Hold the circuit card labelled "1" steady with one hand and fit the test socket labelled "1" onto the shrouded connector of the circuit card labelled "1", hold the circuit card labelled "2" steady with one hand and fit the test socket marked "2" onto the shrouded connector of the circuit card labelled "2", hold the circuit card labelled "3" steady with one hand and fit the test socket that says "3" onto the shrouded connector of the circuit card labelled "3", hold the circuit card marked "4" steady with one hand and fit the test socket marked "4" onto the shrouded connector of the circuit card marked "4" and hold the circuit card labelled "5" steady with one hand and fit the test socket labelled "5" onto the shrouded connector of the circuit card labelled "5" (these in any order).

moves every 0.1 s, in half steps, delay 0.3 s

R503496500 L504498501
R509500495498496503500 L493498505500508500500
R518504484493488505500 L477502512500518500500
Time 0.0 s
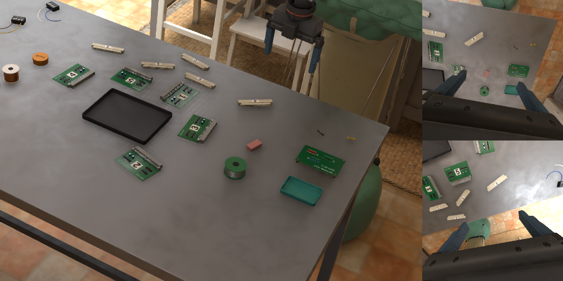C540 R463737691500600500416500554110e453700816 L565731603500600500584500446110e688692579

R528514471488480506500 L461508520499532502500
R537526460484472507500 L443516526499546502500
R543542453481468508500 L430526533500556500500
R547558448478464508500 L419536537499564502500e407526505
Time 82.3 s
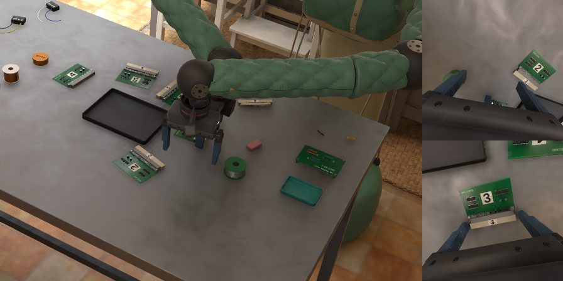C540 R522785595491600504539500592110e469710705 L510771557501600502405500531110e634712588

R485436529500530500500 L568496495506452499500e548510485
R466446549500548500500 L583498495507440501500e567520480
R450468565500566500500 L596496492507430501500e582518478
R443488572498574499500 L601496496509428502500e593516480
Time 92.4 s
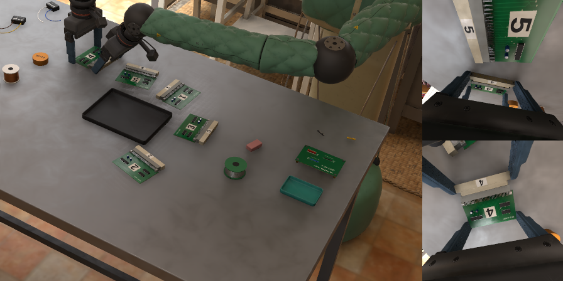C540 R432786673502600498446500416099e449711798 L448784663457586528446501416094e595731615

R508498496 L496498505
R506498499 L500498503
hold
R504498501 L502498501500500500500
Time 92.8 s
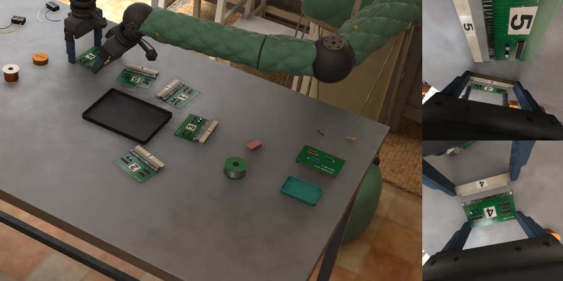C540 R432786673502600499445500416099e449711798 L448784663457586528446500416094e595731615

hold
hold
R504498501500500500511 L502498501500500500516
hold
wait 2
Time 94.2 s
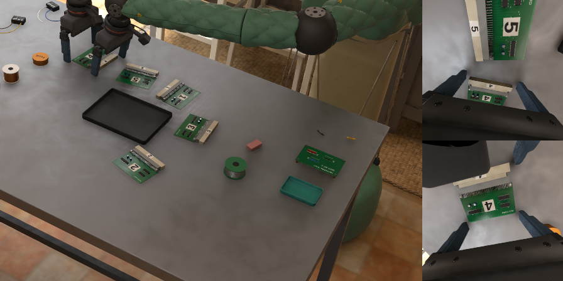C540 R428786675502600498446500416110e449711800 L451785661492600505446500416110e578714631

R503496502 L503496502
R503498502 L502496504
hold
R503498500
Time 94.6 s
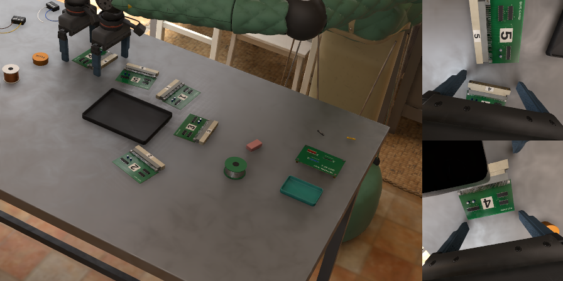C540 R428785675502600499446500416110e449711800 L452784660500600500446500416110e576713633

hold
R503496500
hold
hold
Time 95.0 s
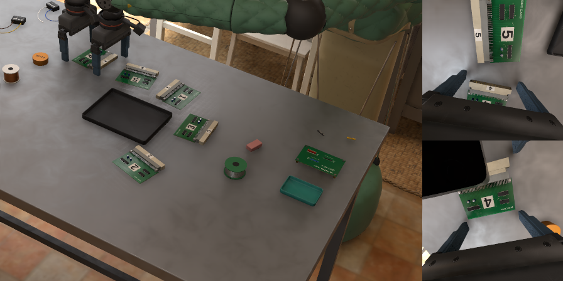C540 R428785676502600499446500416110e449711800 L452784660500600500446500416110e576713633

hold
R503496500500500500460 L503496502500500500460
R503496500500500500460 L502496501500500500460
R504496501500500500460 L502496501500500500460
R503496502500500500471 L504498501500500500469
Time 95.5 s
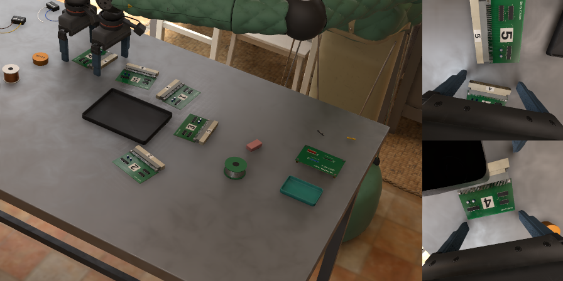C540 R428785676502600499446500416110e449711800 L452784660500600500446500416110e576713633

hold
hold
R504498498 L502496501
R507500498 L499496504
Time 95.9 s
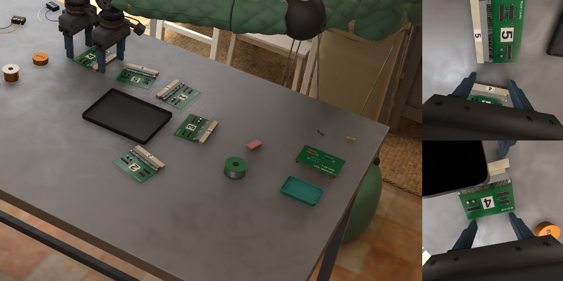C540 R428785676502600499447500416066e449711800 L452784660500600500446500416066e576713633

R510500497 L495496506
R511500496498500499500 L494498508
R513500493 L493500509500500503500
R517500491498500496500 L488500511502502504500
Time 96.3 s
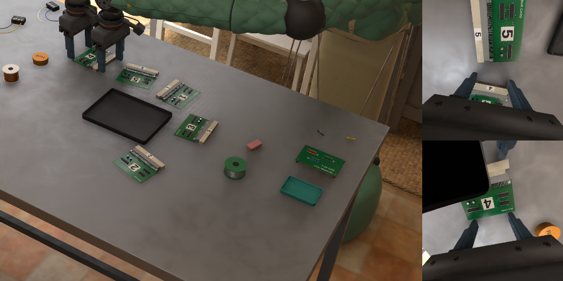C540 R428786675502600499446500416066e449711800 L451784661500600500446500416066e575714634

R522500489497498495500 L483502515503502505500
R523502487497498495500 L481504518502500507500
R527502486495498493500e496498479 L479504519504500508500
Re498500483 L479506519
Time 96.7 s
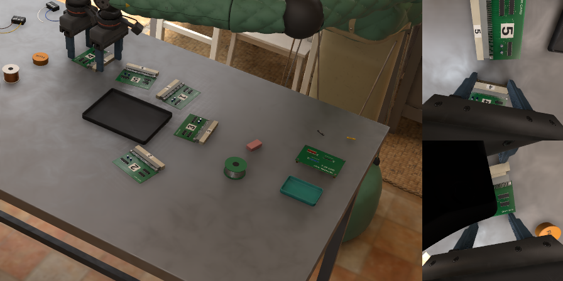C540 R429786675502600499445500416066e449711800 L450784661500600501445501416066e575714635

R528502484 L481506521504498508500
hold
R524500486495496493500 L485504516502498507500
R516500493497496495500 L493500512502498504500
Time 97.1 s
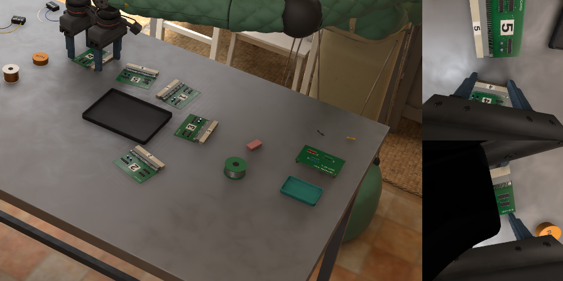C540 R429786675502600499445500417066e449710799 L450784661500600500445500417066e574714636

R510498497498496496500 L499498507502498504500
R504496501498498499500 L506498505502498504500
R502494501 L509496502500500503500
R500494503 L508496499
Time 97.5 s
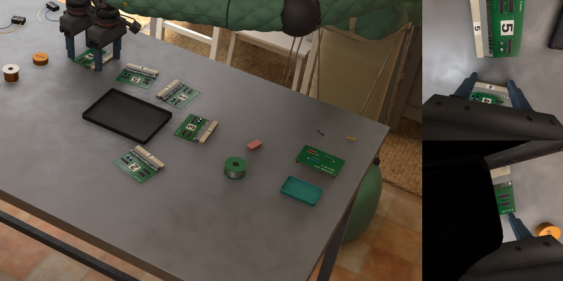C540 R428786675501600499446500416066e449710799 L450784661501600500445500416066e574714637

hold
hold
hold
hold
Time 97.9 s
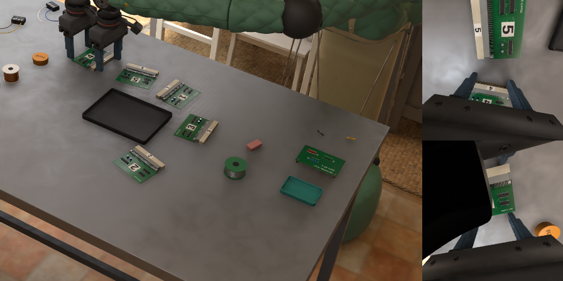C540 R428786675502600499446500416066e449710800 L451784661500600500445500416066e575714635

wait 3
R503494500
hold
hold
R503496502
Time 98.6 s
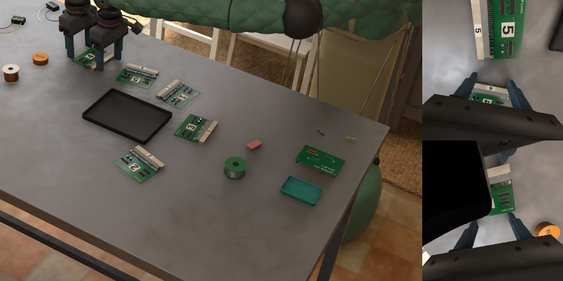C540 R428785675502600499446500416066e449710800 L451784661500600500445500416066e575714635

hold
R502496501502500501540 L503496502500500500540
R503496500502500501540 L504496501500500500540
R503496500500500500536 L503496500500500500540
L503496500500500500520
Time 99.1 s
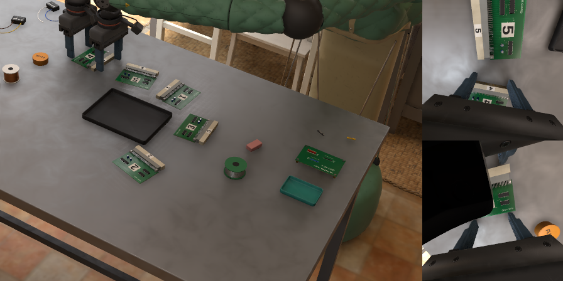C540 R428785676502600499446500416066e449710800 L451784661500600500445500416066e575714635

hold
hold
R510496497 L514486496
R522496489500500503500 L532466482e514488483
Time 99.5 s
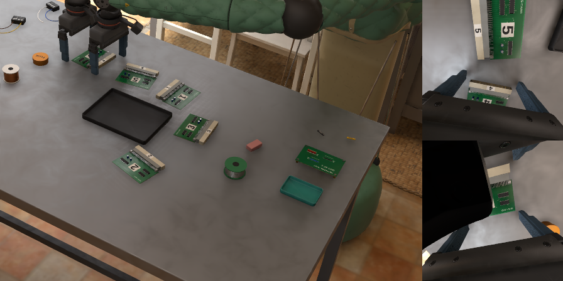C540 R428785676502600499446500416110e449710800 L451784661500600500445500416110e575714635

R528496484 L540456476e518482471
R528496484 L539458477e515484478
R519498489502500501500 L526472487e505496494
R509500495 L512486494
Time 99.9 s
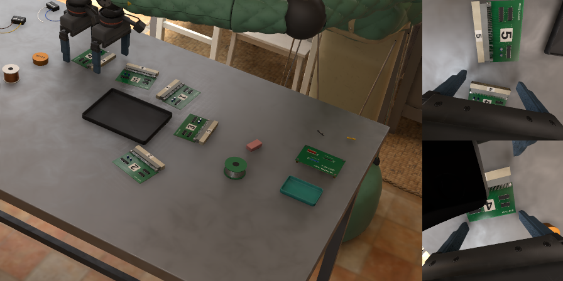C540 R430785674501600499446500416110e449710798 L455780659500600500445500416110e579710629

R503500500
hold
hold
hold
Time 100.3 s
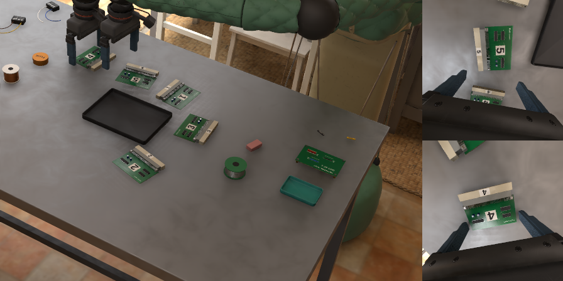C540 R434786672500600500446500416110e449710797 L459775656500600500445500416110e582708626

R504496501500500500470
hold
hold
hold
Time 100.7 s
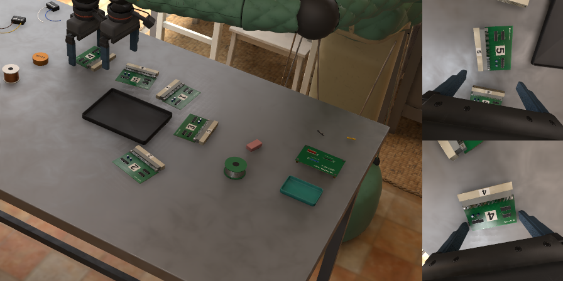C540 R433786672500600500446500416110e449710797 L459775656500600500445500416110e582708626

R503488500
R503474500
R499456492
R492442475
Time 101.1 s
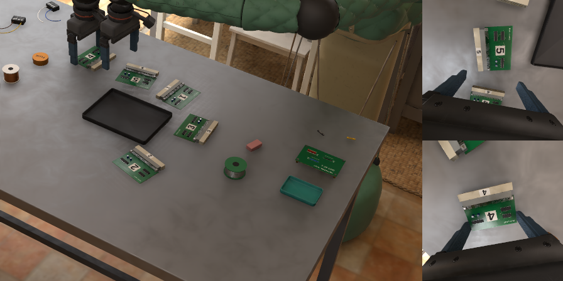C540 R434785672500600500446500416099e449710797 L459776656501600500445500416110e582708626

R482448452502502501500
R472466429502504501500e495488414 L503496500
R468490421
R470514425499502502500 L503496500
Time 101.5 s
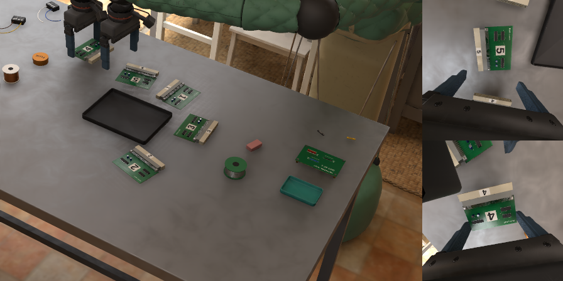C540 R431775666500600500446500416099e448708791 L459775656500600500445500416110e582708625

R480534448499502502500
R490542471
R496536489 L505496504
R501526496
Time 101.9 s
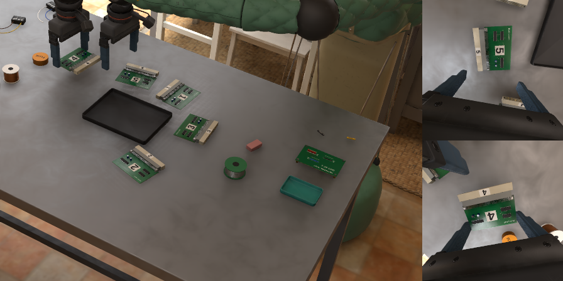C540 R424780650500600501444501417099e447708775 L459775656501600500445500416110e582708626

R503514500
R504504501
R504500501
R502498501 L503496500
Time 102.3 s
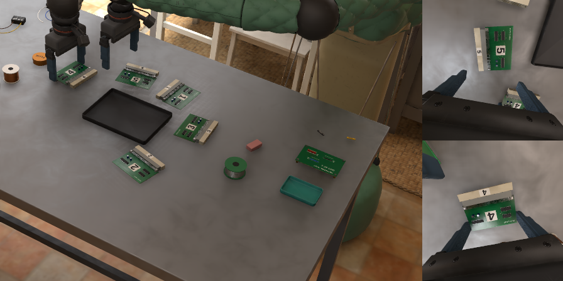C540 R423785649500600500444500417099e447710773 L459775656500600500445500416110e582708625

hold
hold
hold
hold
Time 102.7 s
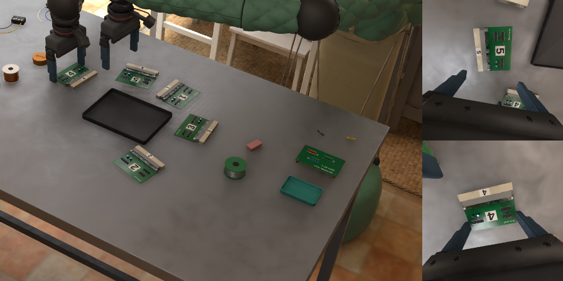C540 R423786649500600500444500417099e447711773 L459775656500600500445500416110e582708625

hold
L503496502
hold
L503498502
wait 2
R503498502500502500511
